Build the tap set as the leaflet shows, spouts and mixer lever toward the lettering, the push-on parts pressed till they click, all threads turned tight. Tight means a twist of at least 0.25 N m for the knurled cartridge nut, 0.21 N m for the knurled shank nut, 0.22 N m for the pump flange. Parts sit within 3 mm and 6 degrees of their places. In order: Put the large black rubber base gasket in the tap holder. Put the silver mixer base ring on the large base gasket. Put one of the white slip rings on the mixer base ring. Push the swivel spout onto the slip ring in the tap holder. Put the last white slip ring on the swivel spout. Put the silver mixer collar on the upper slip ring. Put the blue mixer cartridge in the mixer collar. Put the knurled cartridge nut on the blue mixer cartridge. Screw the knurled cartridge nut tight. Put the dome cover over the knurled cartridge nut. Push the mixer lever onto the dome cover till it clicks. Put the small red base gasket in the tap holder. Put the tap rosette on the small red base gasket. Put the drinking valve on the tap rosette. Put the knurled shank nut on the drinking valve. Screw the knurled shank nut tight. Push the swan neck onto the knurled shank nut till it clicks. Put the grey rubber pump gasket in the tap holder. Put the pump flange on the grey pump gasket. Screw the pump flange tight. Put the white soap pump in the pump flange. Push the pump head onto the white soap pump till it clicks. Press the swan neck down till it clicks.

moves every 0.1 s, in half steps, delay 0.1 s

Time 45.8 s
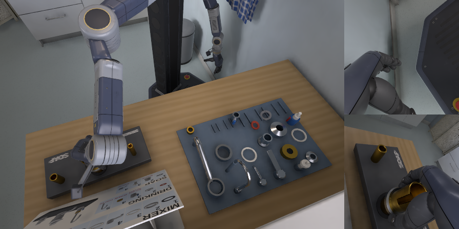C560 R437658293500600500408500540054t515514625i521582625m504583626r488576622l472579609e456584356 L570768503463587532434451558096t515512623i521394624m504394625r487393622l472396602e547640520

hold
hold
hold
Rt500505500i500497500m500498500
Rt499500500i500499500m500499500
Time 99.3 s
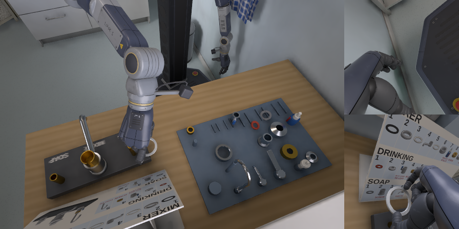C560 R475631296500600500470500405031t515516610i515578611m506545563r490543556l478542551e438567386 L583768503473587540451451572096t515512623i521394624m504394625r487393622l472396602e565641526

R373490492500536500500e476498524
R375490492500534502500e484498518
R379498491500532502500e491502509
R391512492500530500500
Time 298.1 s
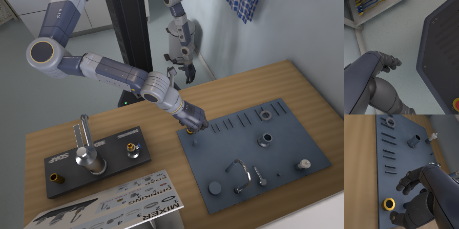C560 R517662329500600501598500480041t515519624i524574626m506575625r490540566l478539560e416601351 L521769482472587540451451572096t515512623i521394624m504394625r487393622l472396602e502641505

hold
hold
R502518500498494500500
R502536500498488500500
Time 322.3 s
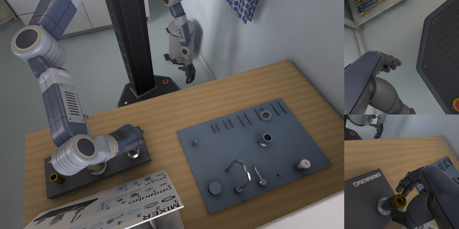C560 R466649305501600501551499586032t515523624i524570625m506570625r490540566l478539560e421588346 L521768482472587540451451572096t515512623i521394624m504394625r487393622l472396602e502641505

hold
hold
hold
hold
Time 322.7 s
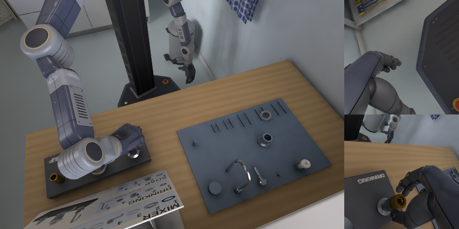C560 R465649305501600501550499587032t515523624i524570625m506570625r490540566l478539560e423587346 L521768482473587540451451572096t515512623i521394624m504394625r487393622l472396602e502641505

R502500502
hold
R500500504
hold
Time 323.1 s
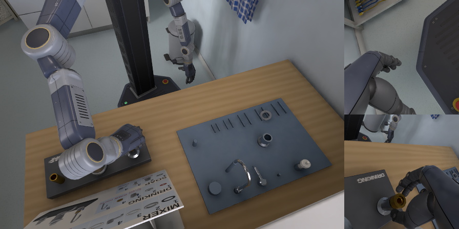C560 R466649305500600500550499587032t515523624i524570625m506570625r490540566l478539560e423587346 L521768482473587540451451572096t515512623i521394624m504394625r487393622l472396602e502641505

hold
hold
R500498502500502500500t500505500i500496500m500496500
R500498502500506500500
R500498502498514500500i500496500m500496500
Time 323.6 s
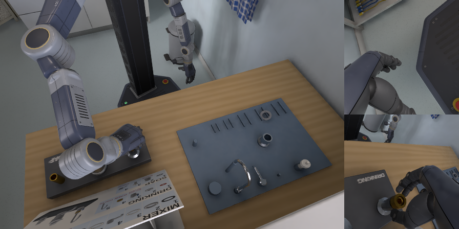C560 R466650304500600501551499586028t515525624i524568625m506568625r490540566l478539560e422587346 L521768482473587540451451572096t515512623i521394624m504394625r487393622l472396602e502641505

R500498504498528500500t500503499i500499500m500499500e456502504
R498498504500558500500t501511497i499496499m500496498r500500498l501500498
R498498504500586500500t502519494i499493498m499493497r500500497
R498496504500600498500t503518495i499493498l501500497e384526543
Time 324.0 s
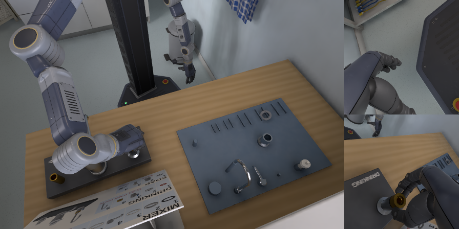C560 R466650304499600500577501564023t514528624i523566625m506566624r490540565l479539559e406591350 L521768482473587540451451572096t515512623i521394624m504394625r487393622l472396602e502641505

R500496504500602498500t504517495i499492498m500492498r500500497
R502496504500600498500r500500497l501500498e410510551
R502496504498596498500t504515496m500493498r500500497l500500498
R502496504498586498500t503513497i499493499r500500497l500500498e445480531
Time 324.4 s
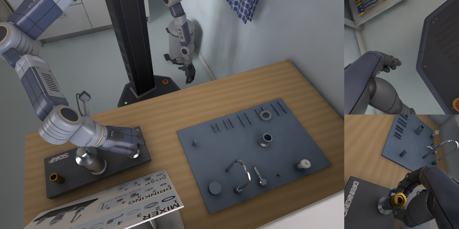C560 R465650304499600500600501493021t514529624i524566625m506565625r490540561l479539556e386592360 L521768482473587540451451572096t515512623i521394624m504394625r487393622l472396602e502641505

R502496504500576498500t503512497i499494498m500495498l500500498
R502496502500570500500t503510498i499495499r500501497l500501498
R502496502498566500500t503508498i499497499m500497499l500501498e490482503
R502498504498564500500t502507498
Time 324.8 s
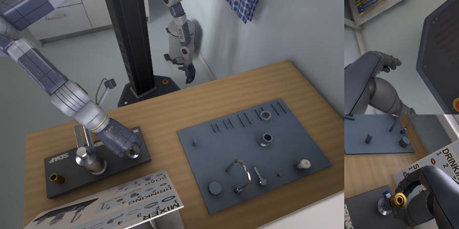C560 R466650305500600500580501440022t514528624i524566625m506565625r491541558l479540553e380587363 L521768482473587540451451572096t515512623i521394624m504394625r487393622l472396602e502641505

R502498504500566500500t502506499i500498499m500498499r499501499l500501499
R502498504500574500500t502505499r499502499
R502496502498582500500t503506499i500496499m500497499e538522478
R502496500498590502500t503508498m500495498
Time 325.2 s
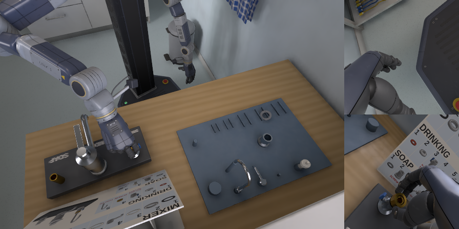C560 R466650305501600501530500405023t514529624i524566625m506566625r490542557l478541552e385590360 L521768482473587540451451572096t515512623i521394624m504394625r487393622l472396602e502641505

R502496500498598502500t503509498i499495499e577524461
R502496500498602502500t502509498l500501499
R502496500498602502500r500501499e597522465
R500496500498604502500
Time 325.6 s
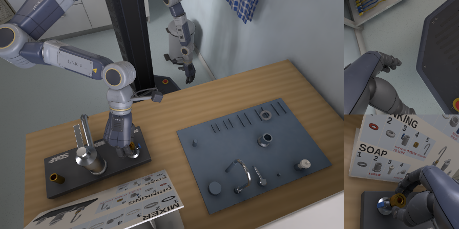C560 R466650305501600500465501406022t515528624i524565625m507566625r490543556l478542551e402595353 L521768482473587540451451572096t515512623i521394624m504394625r487393622l472396602e502641505

R500496500498604502500e602514476
R500496502500580502500t503509498m500496499
R500496502500538502500t503508498i499497499
hold
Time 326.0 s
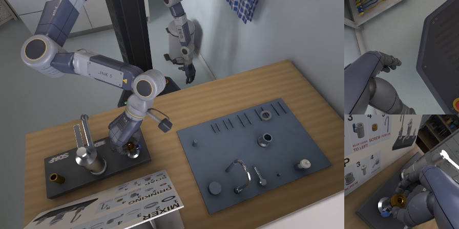C560 R466650305500600500416500446022t514528624i524565625m507566625r490543556l478542551e417598349 L521768482473587540451451572096t515512623i521394624m504394625r487393622l472396602e502641505

Rt503506499m500497499
Rt502504499i500498499r500499501l501499501
Rr500499502l501499502
Rr500499502
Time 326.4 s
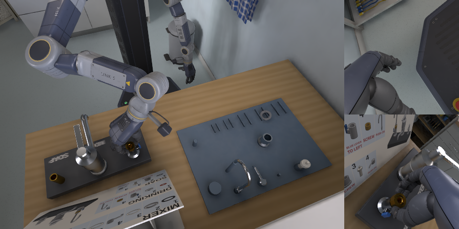C560 R466650305500600500415500447023t515528624i524566625m507566625r490543556l478542551e417598349 L521768482473587540451451572096t515512623i521394624m504394625r487393622l472396602e502641505

R498496500t502507499i499497500
Rt502508499i499496500
Rm499496499r500501499l500500499
Rt502509498r500501498
Rt502506498i500498499m500497499
Rt501504499m500499500r499500500
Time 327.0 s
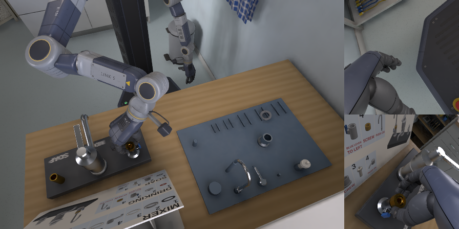C560 R466649305500600500415500447023t515528625i523565625m506565625r490543556l478541552e417598349 L521768482473587540451451572096t515512623i521394624m504394625r487393622l472396602e502641505

R498496502500498500500t500502500i500499500r500500501
R500496502500494500500t500499500i500501500m500501500
R500498502500486500500t500498500i500502500m500502500
R500498502500472500500t500497500i500504500m500504500
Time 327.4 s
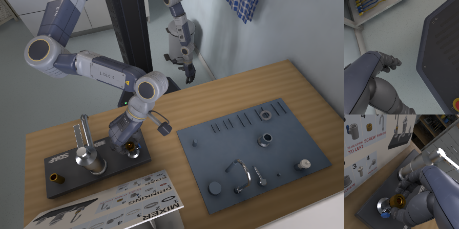C560 R466649304500600500418500442026t515526625i524566625m506566625r490543557l478541552e416598350 L521768482473587540451451572096t515512623i521394624m504394625r487393622l472396602e502641505

R498498502500442500500t500496500i500504500m500505500e446490507
R498498502500414500500i500503500m500503500r500499502l500500501
R498498502500402500500t500499500r500498503l501498503e408480525
R500498502500398500500r500499502l501498505
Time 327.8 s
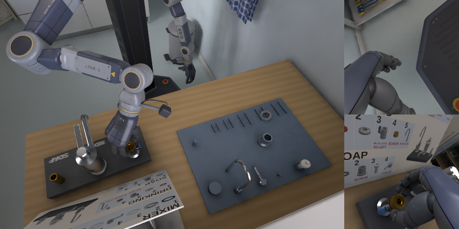C560 R466649304499600500464500407033t515522625i524570625m506570625r490542559l478541553e400595353 L521768482472587540451451572096t515512623i521394624m504394625r487393622l472396602e502641505

R500500504500398498500r500497504l500499504e413476536
R500500504500400498500l500500502
R500498502500410498500r500498503l500500502e442464528
R500496502500420498500r500500502e461452516
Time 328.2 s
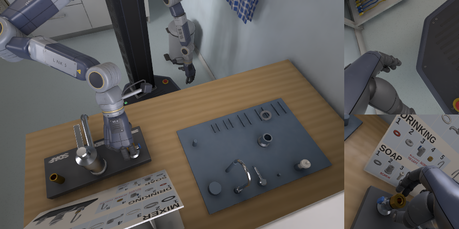C560 R466650305499600500537500407033t515523625i524570625m506570625r490539563l478539557e384588360 L521768482473587540451451572096t515512623i521394624m504394625r487393622l472396602e501641505

R498496502500426498500l500500502
R498496500500432498500r500501501
R500498498500438498500r500501501l501500501
R500498500500438500500r500501501
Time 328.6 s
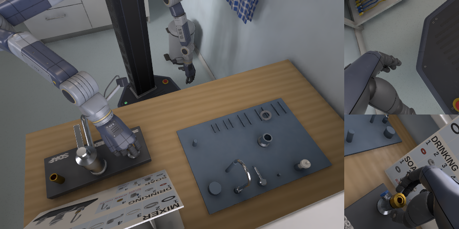C560 R465650304500600500582500443033t515523625i524570625m506570625r490540565l479539559e381584362 L521768482473587540451451572096t515512623i521394624m504394625r487393622l472396602e502641505

R500498502500432500500r500501501
R502496502500428498500l500500501e529554493
R502498502500422500500e547558486
R500500502500410502500
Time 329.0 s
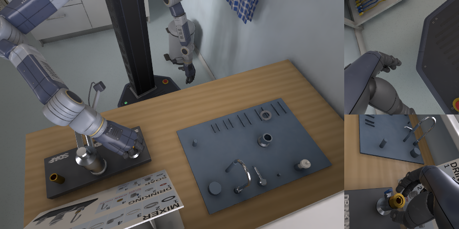C560 R466649304500600500599500488033t515523625i524570625m506570625r490540566l479539560e387594360 L521768482473587540451451572096t515512623i521394624m504394625r487393622l472396602e502641505

R500500502500402500500
R500498502500398500500e597474447
R500498504500398502500
R500496502498398502500e626458456
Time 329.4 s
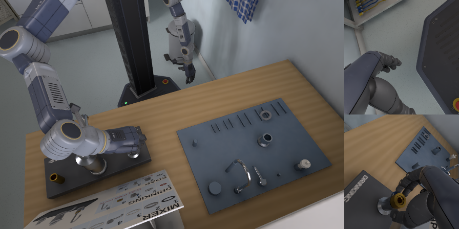C560 R466650304500600501580499560033t515523625i524570625m506570625r490540566l479539560e408591349 L521768482473587540451451572096t515512623i521394624m504394625r487393622l472396602e502641505

R500496502498414500500
R500494500498454500500
hold
R496498502
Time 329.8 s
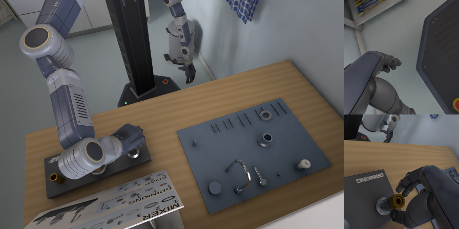C560 R466649304501600500550499587033t515523625i524570625m506570625r490540566l479539560e422587346 L521768482472587540451451572096t515512623i521394624m504394625r487393622l472396602e501641505

hold
R500500502500500502500
hold
hold
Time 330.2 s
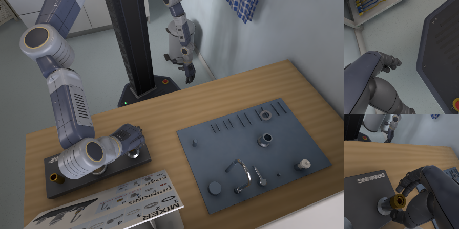C560 R466649304500600500550500587033t515523625i524570625m506570625r490540566l479539560e423587346 L521768482473587540451451572096t515512623i521394624m504394625r487393622l472396602e501641505

R498498502500502500500t500506500i500496500m500495500
R498498502500506500500
R500498502500514500500i500496500
R500498502498528500500t501506498m500498499l500500499
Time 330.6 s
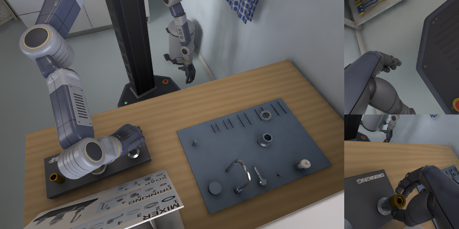C560 R466649304500600501554500584025t515527625i524567625m506566625r490540566l479539560e421587346 L521768482473587540451451572096t515512623i521394624m504394625r487393622l472396602e501641506

R498498502498558500500t501511497i499497499m500496498r500500497l500500497e417514516
R498498504500588500500t501510497l501500497
R498498504500600498500t501509498i499495499r500500497e384524543
R500498504500602498500t502510498m500496499r500500497l501501498
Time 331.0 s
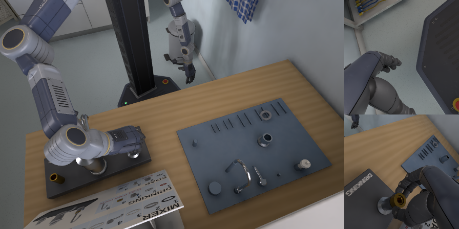C560 R466649304499600500592501540023t514529624i523567625m506566625r490540563l479539557e399591352 L521768482473587540451451572096t515512623i521394624m504394625r487393622l472396602e502641505

R500498504500600498500t502511498i500494499m500495499l500500498e410508549
R500498502498596498500t502510498r500500497l500500498
R500498502498586498500t502508498i499496499m500496499r500500497l500500498
R502498502500574500500t502506498i499498499m500498499l500501498
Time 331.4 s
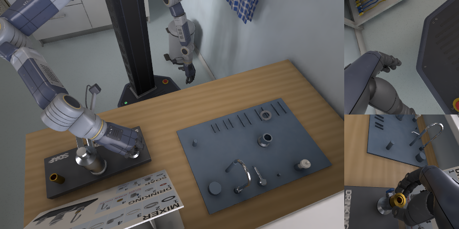C560 R465649304500600500595500469022t514529624i524566625m506566625r491540560l479540554e383591362 L521768482473587540451451572096t515512623i521394624m504394625r487393622l472396602e502641505

R502498502500568500500t502504499r499501498l500501498
R500498504500568500500t502503500i500499500m500499500r499502500l500501499e488478503
R500498504500566498500t502505499i500498500m500499500l500500501
R500498504500566500500t502507498i499497499m500498499l500500501
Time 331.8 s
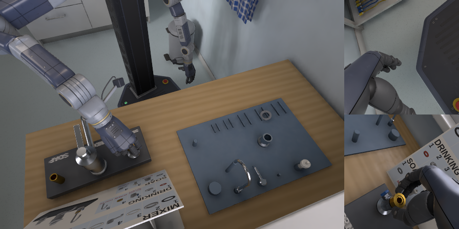C560 R465649305500600500568500427024t515528625i524567625m506566625r490542559l479541553e380587363 L521768482473587540451451572096t515512623i521394624m504394625r487393622l472396602e501641505

R502498504500574500500
R502498502500584500500t501505499
R502498502500592500500t502507498i500496499m500497499r500500499l501500499e555528471
R502498500498598502500t502511497i500495499m500495498
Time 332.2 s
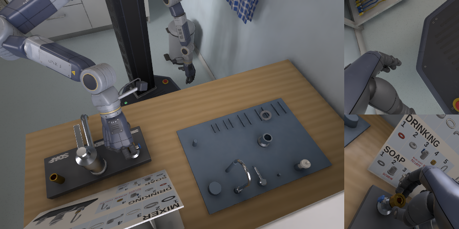C560 R466650305501600500513500401023t514528624i523566625m506566625r490542559l478541553e388592359 L521768482473587540451451572096t515512623i521394624m504394625r487393622l472396602e502641505

R500498500498602502500t503512497r500501498l500501498e589522459
R500498500500604500500t503513497m500496499r500501498
R500498500500604502500e600518471
R500498500500602502500t504512497m500497499
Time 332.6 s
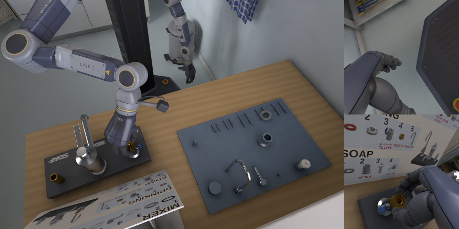C560 R466650305501600499440500420022t514528624i524565625m506565625r490543557l478542552e407597351 L521768482473587540451451572096t515512623i521394624m504394625r487393622l472396602e501641505

R500498502500580502500
R498498502502538502500t504510498i499498500m500497499r500501499
R498498502502510502500t504509498m500497499
hold
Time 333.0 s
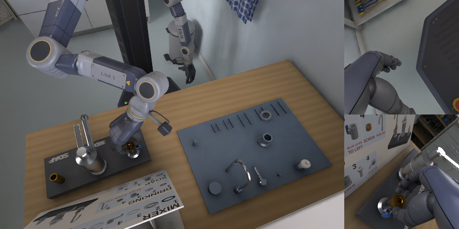C560 R466650305500600499415499447023t514528624i523566625m506565625r490543556l478542551e417599350 L521768482473587540451451572096t515512623i521394624m504394625r487393622l472396602e502641505

Rt504508498m500498499
Rt502504500i500499500m500499500
R498498500502498500500t499500500i501500500m500499500
R498498500502490500500t500499500i500501500m500501500
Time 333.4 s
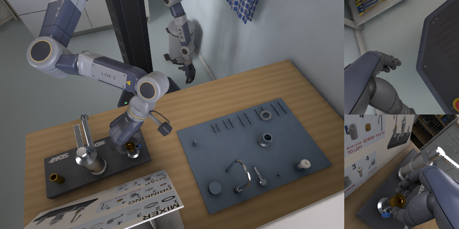C560 R466649304500600499416499445025t513527625i524566625m506566625r490543556l478542551e417599350 L521768482473587540451451572096t515512623i521394624m504394625r487393622l472396602e502641505

R498498502502482500500t500498500i500503500m500503500e484492500
R498498502502458500500t501497500i500504500m500504500
R498500504500426500500i500503500e431486511
R498500504500406500500
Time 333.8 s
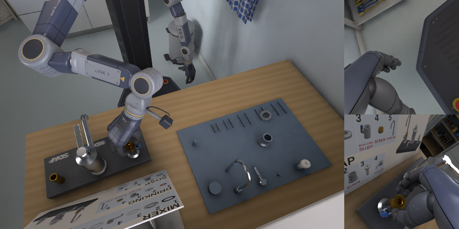C560 R466649304500600499439499421031t514524625i524570625m506569625r490543556l478542551e408597351 L521769482473587540451451572096t515512623i521394624m504394625r487393622l472396602e501641505

R496498504500400500500m500501500r500500503l500500502e406480529
R498498502500398500500r500498506l501498505
R500500502500398500500t501499500m500501500r500496505l500499503e417474538
R500498502500404500500r500498505l501498505
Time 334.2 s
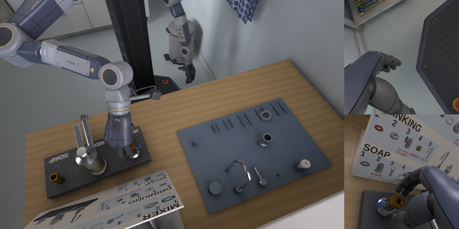C560 R466650304499600500512500401032t514523625i523570625m506570625r490541561l478540555e389592358 L521768482473587540451451572096t515512623i521394624m504394625r487393622l472396602e502641505

R500498504502416500500r500500502e452456521
R498500502502424498500r500500502
R498498500500428498500r500500502l500500502
R500496500500434498500
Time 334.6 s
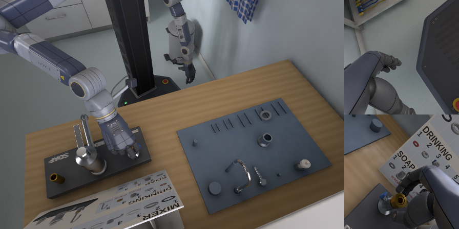C560 R466650305499600500567500426033t515523625i523570625m506571625r490540564l479539559e381584362 L521768482473587540451451572096t515512623i521394624m504394625r487393622l472396602e502641505

R498496498500438498500r500500502
R500498500500436498500
R502498502500430500500
R502498502500426500500e539554488
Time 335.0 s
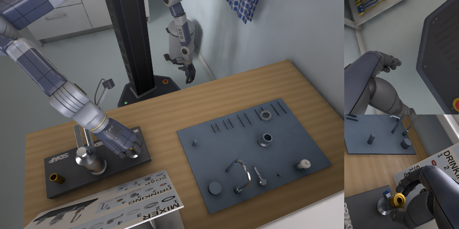C560 R466650304500600500594500467033t515523625i523570625m506571625r490540566l478539560e383589361 L521768482473587540451451572096t515512623i521394624m504394625r487393622l472396602e502641505

R500498502500416500500
R498500504500406500500
R500498502498400500500
R500498502498398500500
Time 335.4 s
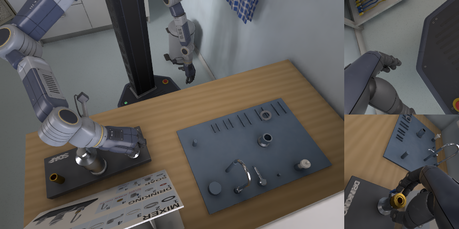C560 R466650305501600500594499535033t515523625i524570625m506571625r490540566l479539560e398594354 L521768482473587540451451572096t515512623i521394624m504394625r487393622l472396602e502641505

R500498502500398502500e622458450
R500498502500400502500
R502494500498432502500
R500496502498474502500
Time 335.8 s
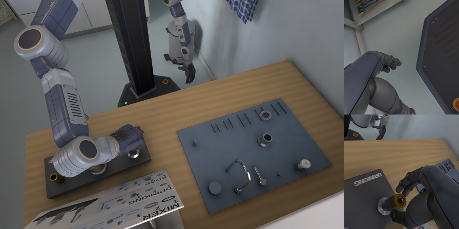C560 R466650305501600501552499586033t515523625i524570625m506571625r490540566l479539560e422588346 L521769482472587540451451572096t515512623i521394624m504394625r487393622l472396602e502641505

hold
hold
hold
hold
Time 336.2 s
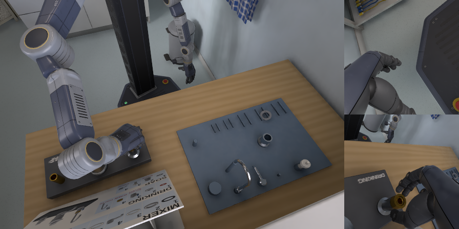C560 R466649304500600500550500587033t515523625i524570625m506571625r490540566l479539560e423587346 L521768482473587540451451572096t515512623i521394624m504394625r487393622l472396602e502641505

hold
R502500504
hold
hold
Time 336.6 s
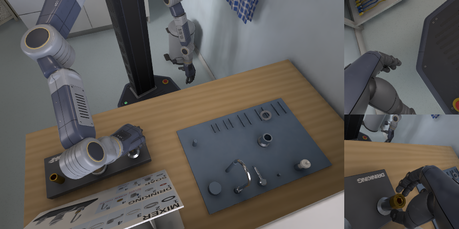C560 R466650305500600500550500587033t515523625i524570625m506571625r490540566l479539560e423587346 L521768482473587540451451572096t515512623i521394624m504394625r487393622l472396602e502641505

hold
R500498502500502500500t500506500i500495500m500495500
R500498502500506500500
R500498504500514500500t500502500i500499500m500499500
R498498504500528500500t501507498i500497499m500497499r500500499l500500499
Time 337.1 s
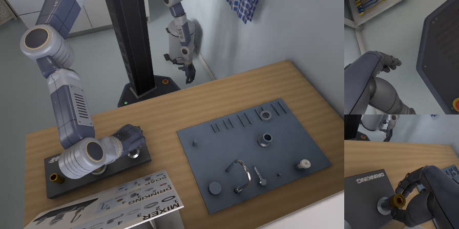C560 R466650305500600500557500582027t515525625i524567625m506567625r490540566l479539560e421588346 L521768482473587540451451572096t515512623i521394624m504394625r487393622l472396602e502641505

R498500502500558500500t501510498i500496499r500500497l501500497e419512518
R498500502500586500500t501513497i499495499m500495498
R498498504500598500500t502514496i499494498m500495498r500500497l501501497e386524543
R500498504498602498500i499493498m500494498r500500497l501500498
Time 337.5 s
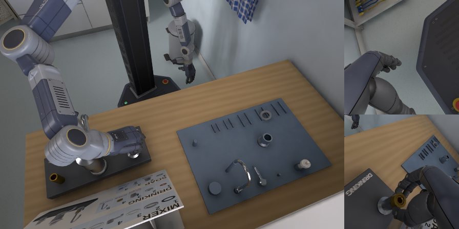C560 R466650304499600500592501540022t513529624i524566625m506565625r490540563l479540557e400592352 L521768482473587540451451572096t515512623i521394624m504394625r487393622l472396602e501641505

R500498504498602498500t503511497m500495498r500500497l500500498e406510551
R502498504500598498500t503510498i499494499m500495499r500500497l500500498
R502498504500586498500t504510498r500500497l500500498
R502496504498574498500t504510498i499495499m500496499l500501498
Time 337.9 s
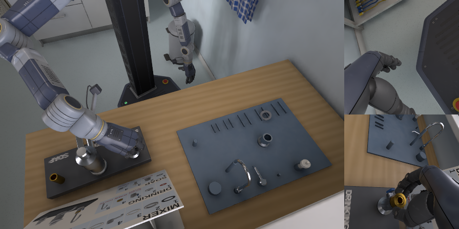C560 R466650304500600500595500469022t513528624i524565625m506565625r490540559l479540554e384592362 L521768482473587540451451572096t515512623i521394624m504394625r487393622l472396602e502641505

R500498504498568500500t504509498i499496499m500497499r500501498l500501498
R502498504500566500500t503507498i499497499m500498499
R502498504500566500500t503505499i499498499m500499499r499502499
R502498504500566500500t503504500i499498500m500499500r499501501l500500501
